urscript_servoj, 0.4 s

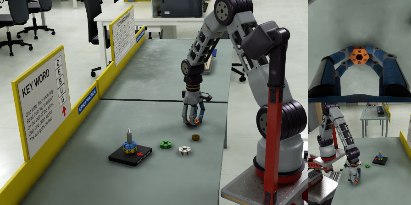R joints 18 32 112 0 37 -114, 778 -158 16, -1 0 -100, -11 99 0, 25, tips 18 -21 146, 18 20 146, -18 21 146, -18 -22 146. Torso joints 388. Base. Camera -368 1360 883, 62 -69 -38, -75 -66 -5
servoj([0.3135, 0.5583, 1.9476, 0.0029, 0.6427, -1.9945])
rq_move(204)
set_thumb([0.018, -0.021, 0.146])
set_index([0.018, 0.020, 0.146])
set_middle([-0.018, 0.021, 0.146])
set_ring([-0.018, -0.022, 0.146])
set_torso([0.388])
set_base([0.000, 0.000, 0.0000])

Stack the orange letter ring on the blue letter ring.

servoj([0.2849, 0.4946, 1.9435, 0.0044, 0.7095, -1.8517])
rq_move(234)
set_thumb([0.018, -0.012, 0.143])
set_index([0.018, 0.006, 0.141])
set_middle([-0.018, 0.009, 0.142])
set_ring([-0.018, -0.009, 0.142])
set_base([0.000, 0.000, 0.0002])
